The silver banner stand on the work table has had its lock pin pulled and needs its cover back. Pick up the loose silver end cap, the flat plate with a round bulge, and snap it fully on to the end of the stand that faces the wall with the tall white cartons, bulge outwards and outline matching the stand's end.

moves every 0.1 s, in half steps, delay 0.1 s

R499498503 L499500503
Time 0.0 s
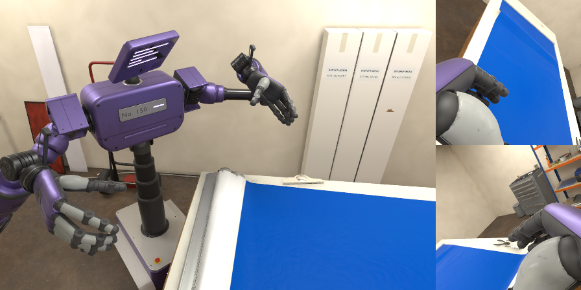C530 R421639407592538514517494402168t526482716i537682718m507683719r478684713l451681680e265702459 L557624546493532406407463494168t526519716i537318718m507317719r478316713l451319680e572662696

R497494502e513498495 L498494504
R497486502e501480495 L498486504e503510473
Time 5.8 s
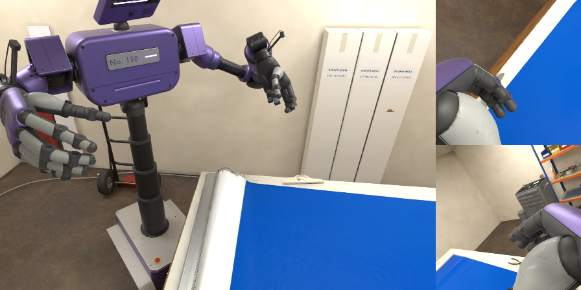C530 R421577407592538514517495402168t526481716i537682718m507683719r478684713l451681680e247619462 L572624563502542409442427465081t526476718i542370720m511366719r483430616l463432604e554639712

L524600521510484522500t500490500i500505500m500511500e486530492
L523600519509486523500t500490500i500503500m500505500e486532488
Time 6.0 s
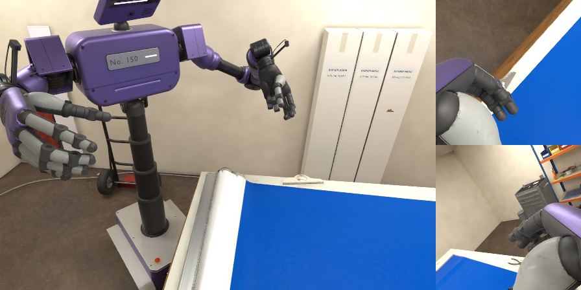C530 R421577407592538514517495402168t526481716i537682718m507683719r478684713l451681680e247619462 L575636565503545411450423460068t526469718i542377720m511374719r483430616l463432604e551642714

L523600519509486523500t500496500m501500500
L522600517509484520500t500492499i499506499m500505499r500500498l500500498
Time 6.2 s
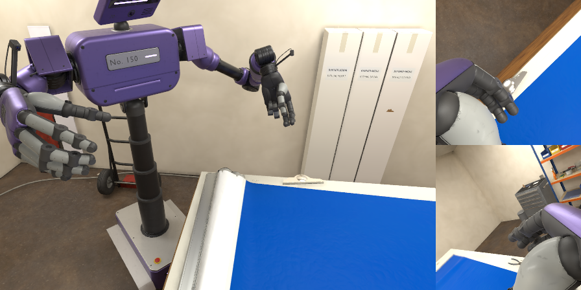C530 R421577407592538514517495402168t526481716i537682718m507683719r478684713l451681680e247619462 L578647567502547412459420456059t526463718i541378720m511377719r483430616l463432604e548646717

L523598515509484520500t500498500i500501500m500502500r500500499l501500500
L522600513509486520500m500501500l500500501
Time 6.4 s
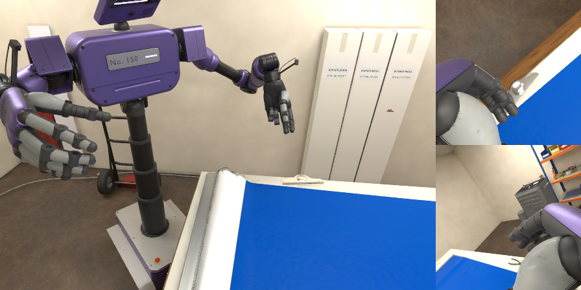C530 R421577407592538514517494402168t526481716i537682718m507683719r478684713l451681680e247619462 L581658568503550413468418452053t527460717i541381719m511379719r483430615l463432603e545650718

L523600512509486520500t501485497i500505499m500506498r500500498l500500498
L523600512508484521500t500498500i500499500m500499500r500500501l500500501
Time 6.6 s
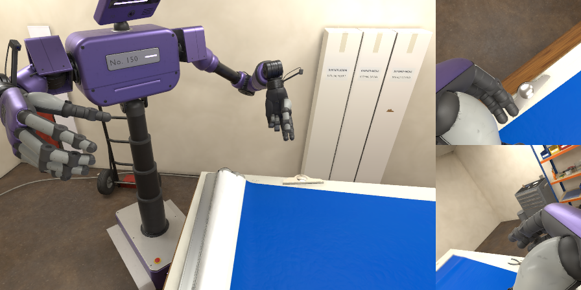C530 R421577407592538514517495402168t526481716i537682718m507683719r478684713l451681680e247619462 L583669569503552415477417449054t526460718i541380719m511379719r483430615l463432604e542653717

L522600510508484521500l501500501e494528462
L521600508508486518500
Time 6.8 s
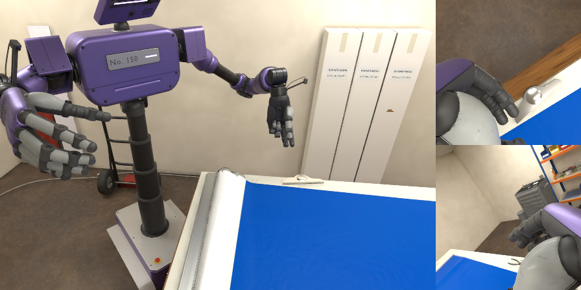C530 R421577407592538514517494402168t526481716i537682718m507683719r478684713l451681680e247619462 L586681570503554416487417446046t527453717i541382719m511381718r483430615l463432604e540657716

L521586508507488517500e494534450
L513564506505490513500e492538447
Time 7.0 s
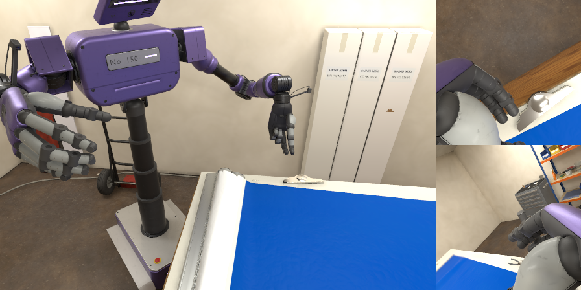C530 R421577407592538514517494402168t526481716i537682718m507683719r478684713l451681680e247619462 L589692571502557418496418443052t526458717i541379719m511379719r483430616l463432605e538659715

L506536503504492507500e498526453
L501512502e507512461
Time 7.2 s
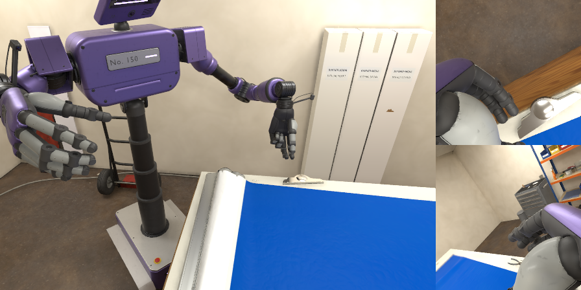C530 R421577407592538514517495402168t526481716i537682718m507683719r478684713l451681680e247619462 L590698571501557418501418443053t526458717i541379719m511379719r483430616l463432605e536663713

Le511504468
hold
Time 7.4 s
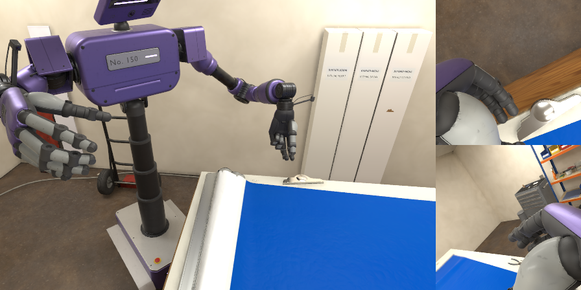C530 R421577407592538514517495402168t526481716i537682718m507683719r478684713l451681680e247619462 L590700571502558419502419442053t526458717i541379719m511379719r483430616l463432605e535665712

hold
hold
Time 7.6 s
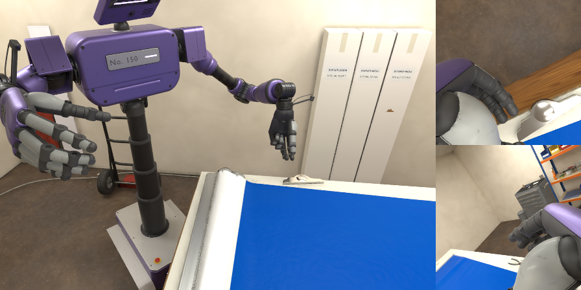C530 R421577407592538514517494402168t526481716i537682718m507683719r478684713l451681680e247619462 L590699571503559419502419442053t526458717i541379719m511379719r483430616l463432605e535664712

hold
L497496506
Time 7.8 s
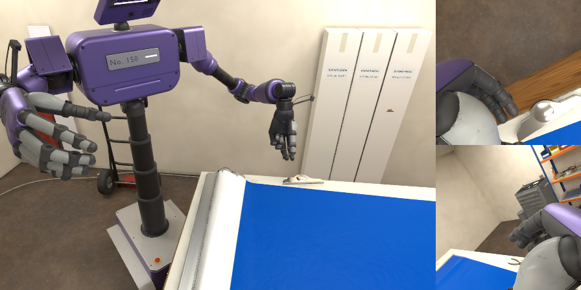C530 R421577407592538514517495402168t526481716i537682718m507683719r478684713l451681680e247619462 L590699571503559419502419441053t526458717i541379719m511379719r483430616l463432605e536664712

hold
hold
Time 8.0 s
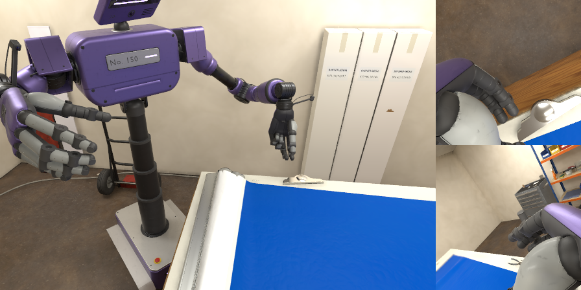C530 R421577407592538514517495402168t526481716i537682718m507683719r478684713l451681680e247619462 L590699572503559419502419441053t526458717i541379719m511379719r483430616l463432605e536664712

L499498503
hold
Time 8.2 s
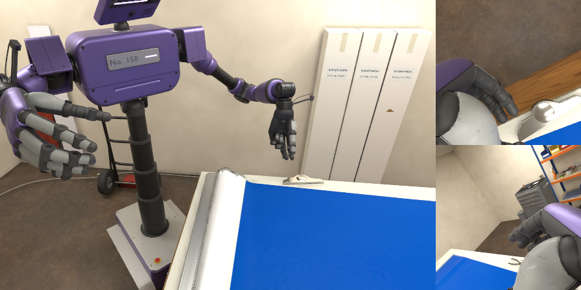C530 R421577407592538514517495402168t526481716i537682718m507683719r478684713l451681680e247619462 L590699572503559419502419441053t526458717i541379719m511379719r483430616l463432605e535664712

L501500502
L513522502
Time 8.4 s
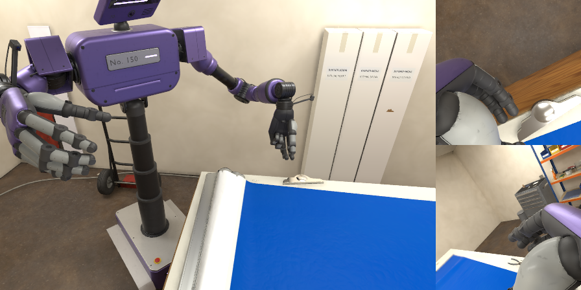C530 R421577407592538514517495402168t526481716i537682718m507683719r478684713l451681680e247619462 L590699572503559419502419441053t526458717i541379719m511379719r483430616l463432605e536664712

L526546501
L532560500
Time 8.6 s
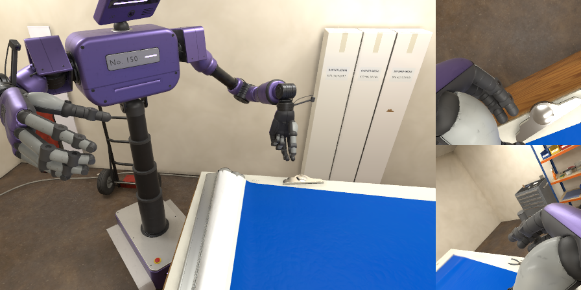C530 R420577407592538514517494402168t526481716i537682718m507683719r478684713l451681680e247619462 L592702572503559419502419441053t526458717i541379719m511379719r483430616l463432605e535664712

L534562499
L533560497
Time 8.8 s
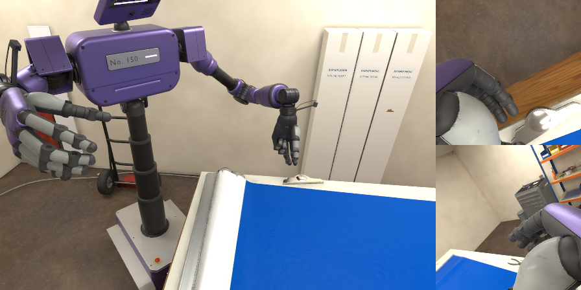C530 R421577407592538514517495402168t526481716i537682718m507683719r478684713l451681680e247619462 L596709571502559419502419441053t526458717i541379719m511379719r483430616l463432605e535666711

L531558493
L529556483
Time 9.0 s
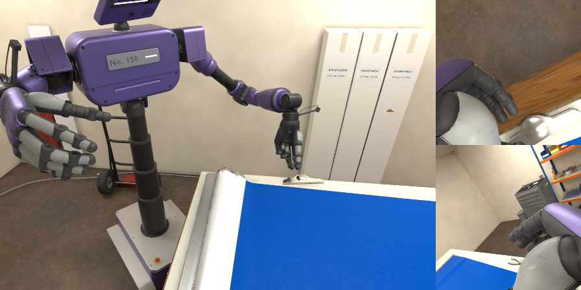C530 R421577407592538514517494402168t526481716i537682718m507683719r478684713l451681680e247619462 L600716570501558419502419442053t526458717i541379719m511379719r483430616l463432605e534667709

L529552474
L518536471
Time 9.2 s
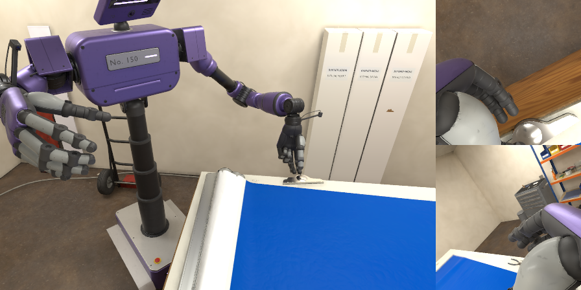C530 R421577407592538514517494402168t526481716i537682718m507683719r478684713l451681680e247619462 L603722568501558419502419442053t526458717i541379719m511379719r483430616l463432605e534669706

L507518477
L500504488
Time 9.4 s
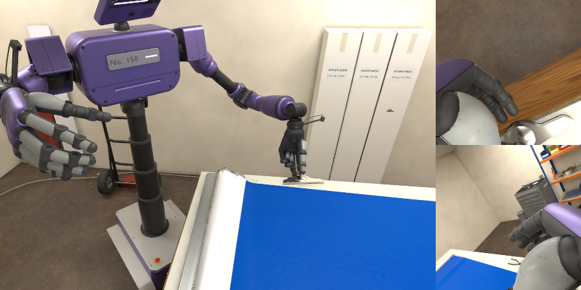C530 R421577407592538514517495402168t526481716i537682718m507683719r478684713l451681680e247619462 L605726564501558419502419442053t526458717i541379719m511379719r483430616l463432605e534670702

hold
L498498501
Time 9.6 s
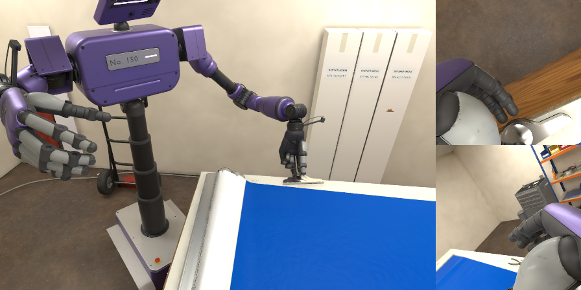C530 R421577407592538514517495402168t526481716i537682718m507683719r478684713l451681680e247619462 L605726563502559419502419441053t526458717i541379719m511379719r483430616l463432605e534671700

hold
L498498501500500500500
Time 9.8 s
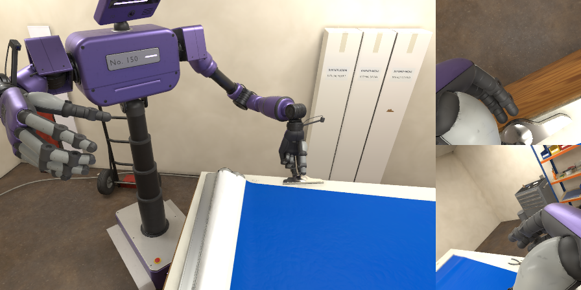C530 R421577407592538514517494402168t526481716i537682718m507683719r478684713l451681680e247619462 L605726563503559419502419441053t526458717i541379719m511379719r483430616l463432605e534671700

hold
L498500504
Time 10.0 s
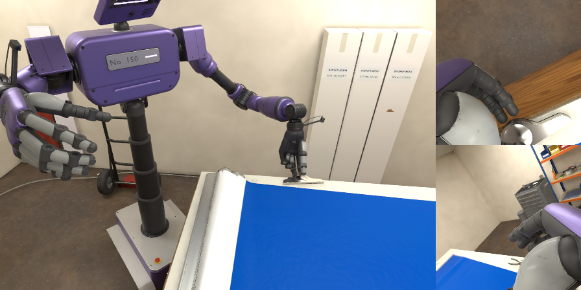C530 R421577407592538514517495402168t526481716i537682718m507683719r478684713l451681680e247619461 L605726563503559419502419441053t526458717i541379719m511379719r483430616l463432605e534671700

L498504504
L498508504
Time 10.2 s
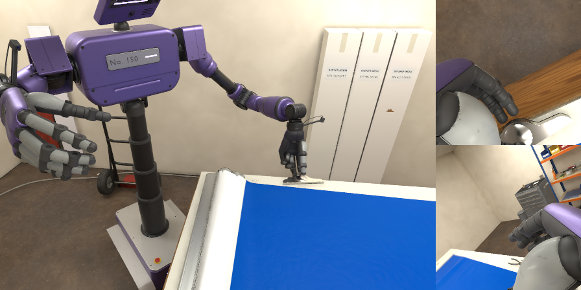C530 R421577407592538514517495402168t526481716i537682718m507683719r478684713l451681680e247619462 L605726563503559419502419441053t526458717i541379719m511379719r483430616l463432605e534671700

L499508503
L499506503
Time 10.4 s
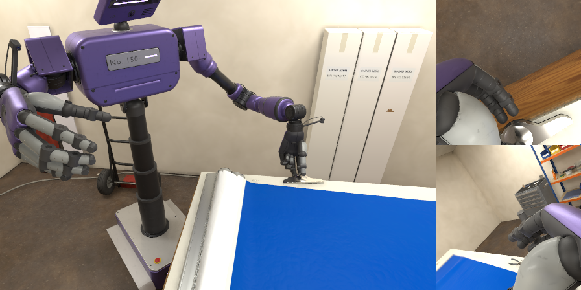C530 R421577407592538514517495402168t526481716i537682718m507683719r478684713l451681680e247619462 L605727563503559419502419441053t526458717i541379719m511379719r483430616l463432605e534671700

L498506504
L498506504
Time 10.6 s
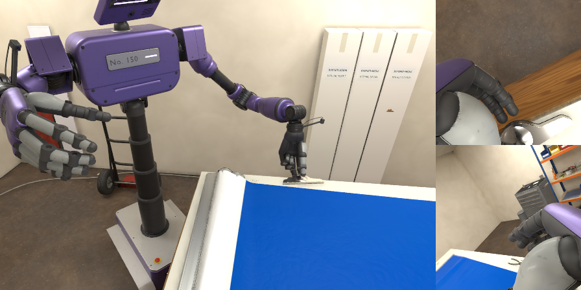C530 R421577407592538514517495402168t526481716i537682718m507683719r478684713l451681680e247619462 L605728563502559419502419441053t526458717i541379719m511379719r483430616l463432605e533671700

L499506503
L499506503
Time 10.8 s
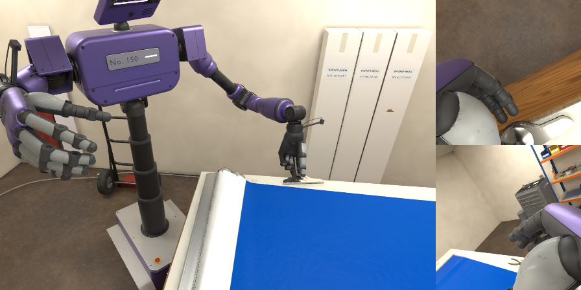C530 R421577407592538514517495402168t526481716i537682718m507683719r478684713l451681680e247619462 L605729563503559419502419441053t526458717i541379719m511379719r483430616l463432605e533671700

L499508503
L499508503
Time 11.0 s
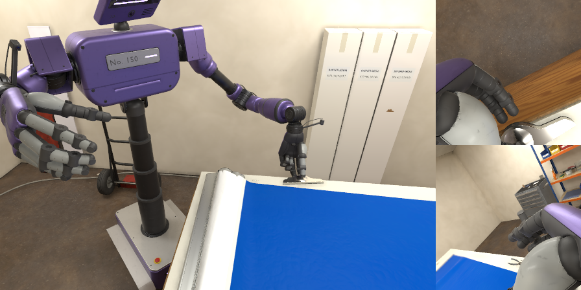C530 R421577407592538514517495402168t526481716i537682718m507683719r478684713l451681680e247619462 L605730563502559419502419441053t526458717i541379719m511379719r483430616l463432605e533672700

L499506503
L499504503
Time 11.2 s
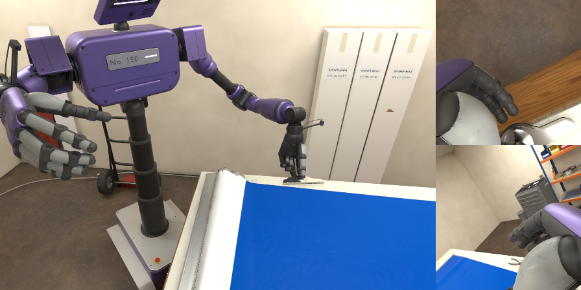C530 R421577407592538514517495402168t526481716i537682718m507683719r478684713l451681680e247619462 L605731563502559419502419441053t526458717i541379719m511379719r483430616l463432605e533672700

Lt500499500
hold
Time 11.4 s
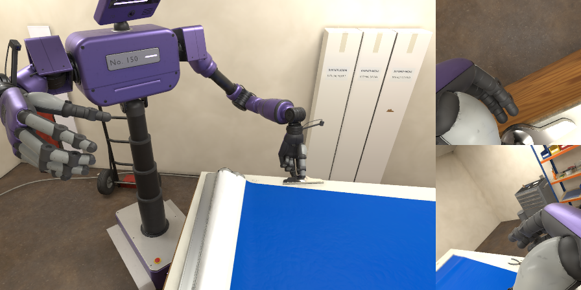C530 R421577407592538514517494402168t526481716i537682718m507683719r478684713l451681680e247619462 L605731563503559419502419441054t526459718i541379719m511379719r483430616l463432605e532672700

hold
L499500505t500498500e511496475
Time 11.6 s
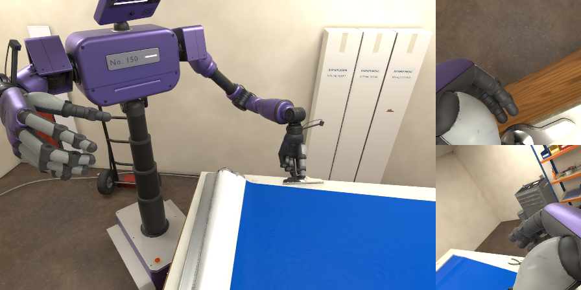C530 R421577407592538514517495402168t526481716i537682718m507683719r478684713l451681680e247619462 L605731563503559419502419441054t526459718i541379719m511379719r483430616l463432605e532672700

L496502509t500497500
L498502513
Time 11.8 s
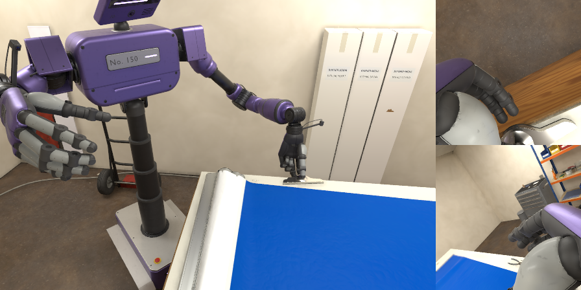C530 R421577407592538514517495402168t526481716i537682718m507683719r478684713l451681680e247619462 L605731564503559419502419441055t526460718i541379719m511379719r483430616l463432605e533672701

L498500513
L498500513t501495499
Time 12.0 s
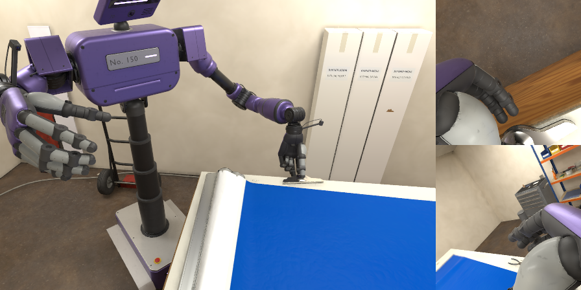C530 R421577407592538514517495402168t526481716i537682718m507683719r478684713l451681680e247619462 L605731565503559419502419441055t526460718i541379719m511379719r483430616l463432605e533671702

L497500511
Lt501495499
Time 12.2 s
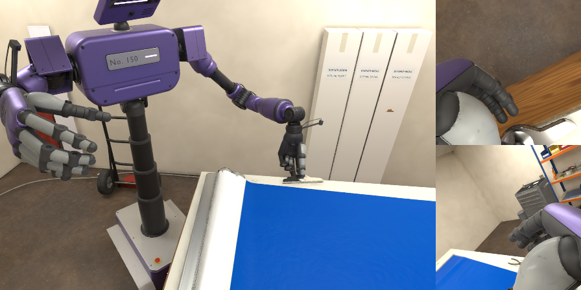C530 R421577407592538514517495402168t526481716i537682718m507683719r478684713l451681680e247619462 L605731566503559419502419441054t526460718i541379719m511379719r483430616l463432605e532671703

L499496505
L498492504t500495499
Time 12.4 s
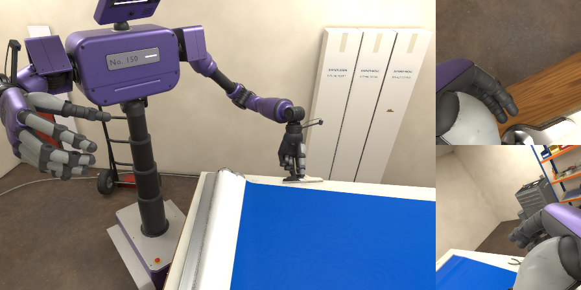C530 R421577407592538514517495402168t526481716i537682718m507683719r478684713l451681680e247619462 L605731566503559419502419441054t527459718i541379719m511379719r483430616l463432605e532671703

L498488501t500495500
L498490501
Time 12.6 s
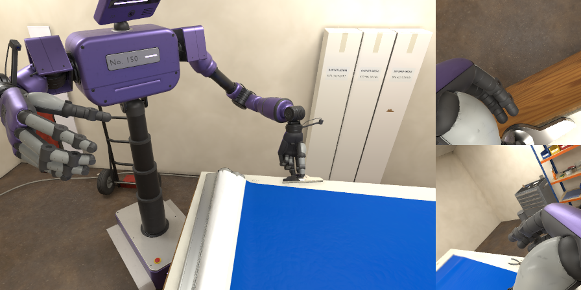C530 R421577407592538514517495402168t526481716i537682718m507683719r478684713l451681680e247619462 L605730566503559419502419441051t527456717i541379719m511379719r483430616l463432605e532671703

Lt499500500
Lt500503500
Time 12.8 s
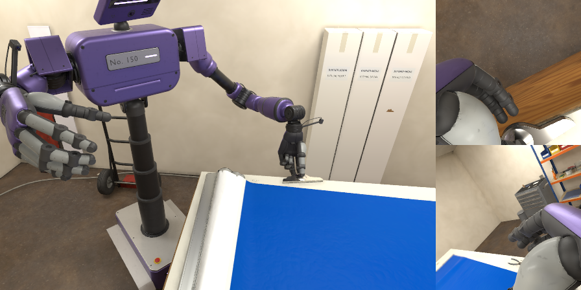C530 R421577407592538514517495402168t526481716i537682718m507683719r478684713l451681680e247619462 L605729566503559419502419441049t527454718i541379719m511379719r483430616l463432605e533671703

Lt500504500
L499500503497500499500t500497500i500504500m500504500
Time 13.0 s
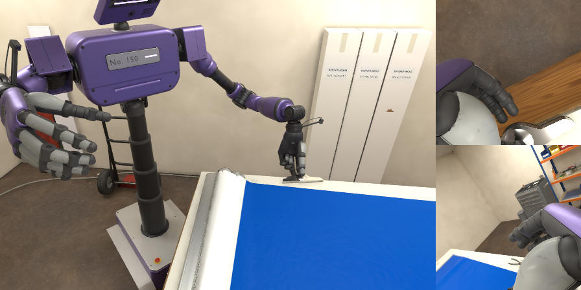C530 R421577407592538514517495402168t526481716i537682718m507683719r478684713l451681680e247619462 L605730566503559419502419441051t526456717i541379719m511379719r483430616l463432605e533671703

L497502506484500500500t500495500i500510500m500510500
L495504512469500499500t500497500i500501500m500501500r500500499l500500499
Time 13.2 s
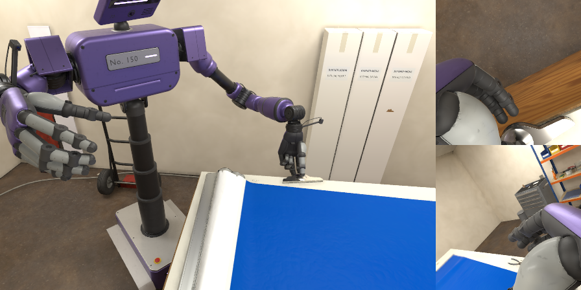C530 R421577407592538514517495402168t526481716i537682718m507683719r478684713l451681680e247619462 L605729566503557418502418443047t526455717i541381719m511381719r483430616l463432605e533671703

L496504514461500497500t501482496i499508498m500507497r500499496l500500497
L498506513460500498500t500497500i500504500m500504500r499500500l500500499
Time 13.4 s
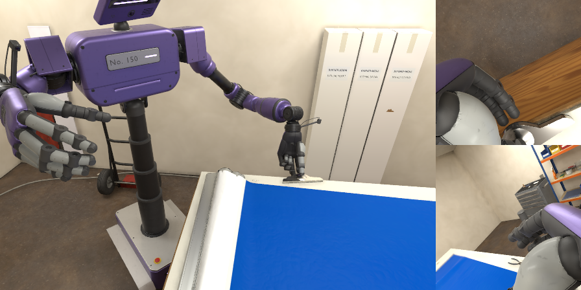C530 R421577407592538514517495402168t526481716i537682718m507683719r478684713l451681680e247619462 L605729566502547412502412453042t527452717i541384719m511384719r483430615l463432604e528673708

L499506510461498497500t500499501i500503501m500503501r500500501l500500501
L498508508461498497500t499507502i501497501m500497502
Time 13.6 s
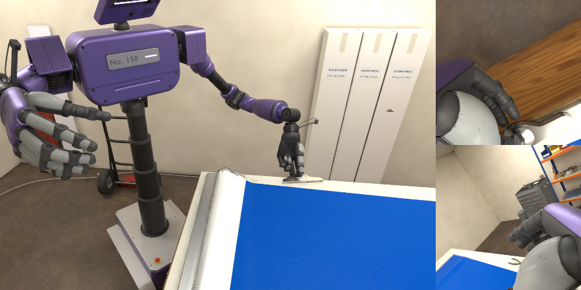C530 R421577407592538514517495402168t526481716i537682718m507683719r478684713l451681680e247619462 L605729567502533406502406467029t527445716i541389719m511389718r483430614l463432603e521676714

L497508506461496497500t501484496i499508498m500507497r500500498l501500498
L498508504464496498500t500499500i500501500m500502500r500500501l501500500
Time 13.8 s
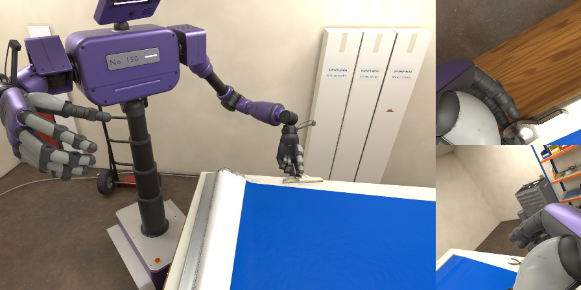C530 R421577407592538514517495402168t526481716i537682718m507683719r478684713l451681680e247619462 L605729567502520402501402480035t526448717i541388719m511387719r483429615l462432604e514680716

L497508502471498498500t501491498i499506499m500505499r500500498l501500498
L498504501480498498500t499509503i501496501m500497502r500500502l500500501
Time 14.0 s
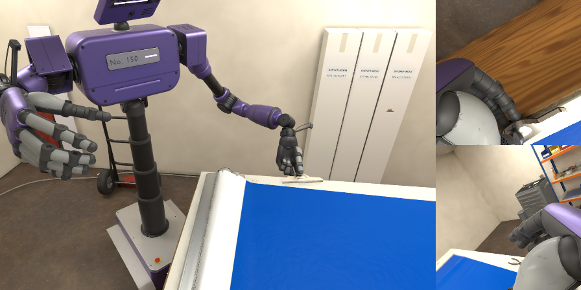C530 R421577407592538514517495402168t526481716i537682718m507683719r478684713l451681680e247619462 L605729567503506400501400494023t527441716i541392719m511391718r483430615l463432603e507684717

Ll500500501
hold
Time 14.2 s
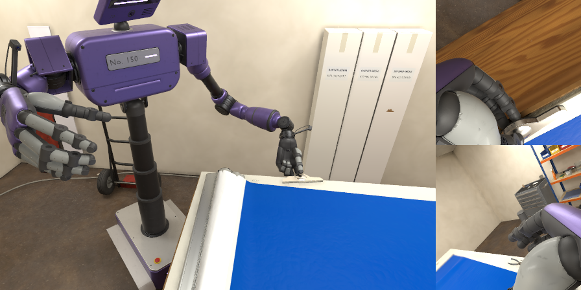C530 R421577407592538514517495402168t526481716i537682718m507683719r478684713l451681680e247619462 L605729567503500400500400500025t527443717i541391719m511392718r483430615l463432603e504687715

Lt500502500i500499500m500497501
L498500501500498500500
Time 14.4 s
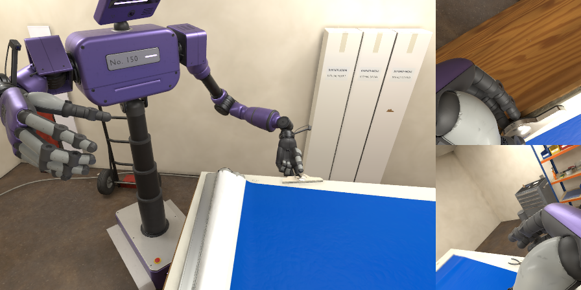C530 R421577407592538514517494402168t526481716i537682718m507683719r478684713l451681680e247619462 L605729567503500400500400500031t526447718i542389719m511390719r483430616l463432604e503687716

hold
Lt500495500i500504500m500502501
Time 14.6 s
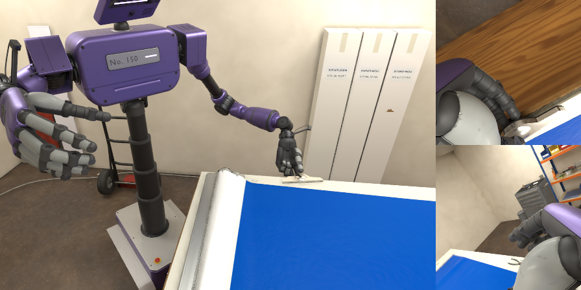C530 R421577407592538514517495402168t526481716i537682718m507683719r478684713l451681680e247619462 L605729567504500400500400500031t526447718i541389719m511390719r483430616l463432604e503687716

L498500501m500503501
L497500499500498500500t500495500i500505500m500504500
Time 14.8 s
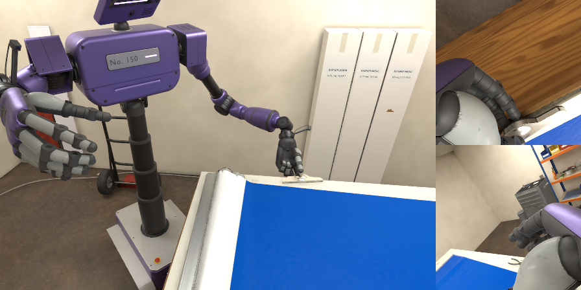C530 R421577407592538514517495402168t526481716i537682718m507683719r478684713l451681680e247619462 L605729567504500400500400500027t526445718i541391719m511391719r483430616l463432604e502688716

Lt500495500i500505500m500505500
Lt500496500i500505500m500505500
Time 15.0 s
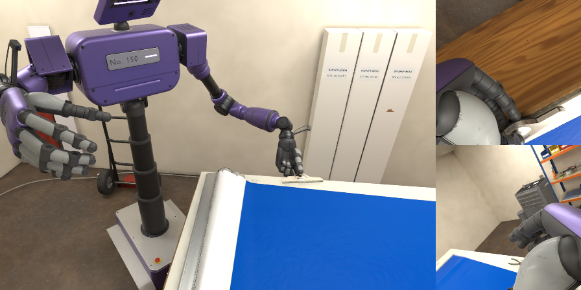C530 R421577407592538514517495402168t526481716i537682718m507683719r478684713l451681680e247619462 L605730567505500400500400500021t526442718i541394719m511395719r483430616l463432604e502688716

Lt500496500i500505500m500504500
Lt500496500i500505500m500505500
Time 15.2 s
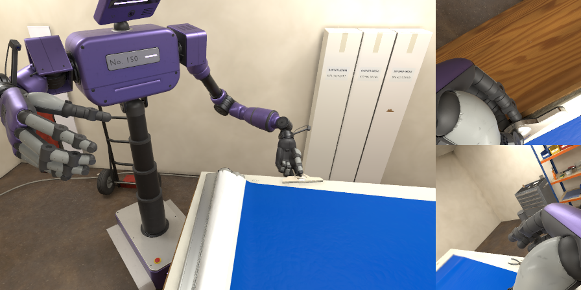C530 R421577407592538514517495402168t526481716i537682718m507683719r478684713l451681680e247619462 L604730567505500400500400500015t526439718i542397719m511398719r483430616l463432604e502688716

Lt500495500i500505500m500505500
Lt500499500i500501500m500499500
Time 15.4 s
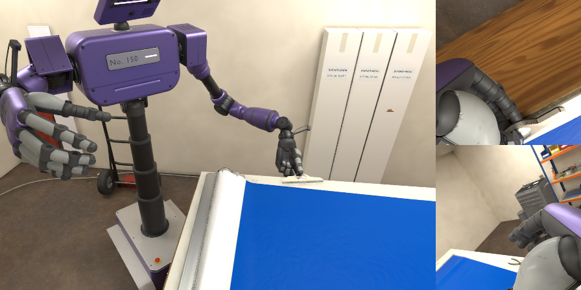C530 R421577407592538514517495402168t526481716i537682718m507683719r478684713l451681680e247619462 L605730567505500400500400500012t526438718i542400720m511400719r483430616l463432604e502688716

Lt501489496i499504498m500503498r500500497l501500498
Lt502479493i498509497m500508496r500500495l501499495
